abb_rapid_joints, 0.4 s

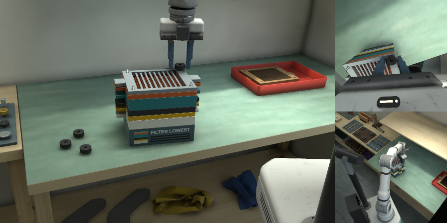R joints -48 24 97 1 59 -137, 414 396 973, -1 0 -100, 8 -100 0, 36. Torso joints 435. Camera -539 426 1302, 90 0 -45, 1 -100 3
MoveAbsJ [-48.0,23.9,97.2,0.5,59.2,-137.1], vmax, fine, tool0;
g_MoveTo 36.2;
Set_torso [434.6];

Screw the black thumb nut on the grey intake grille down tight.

MoveAbsJ [-47.9,24.0,97.1,0.5,59.4,-167.1], vmax, fine, tool0;
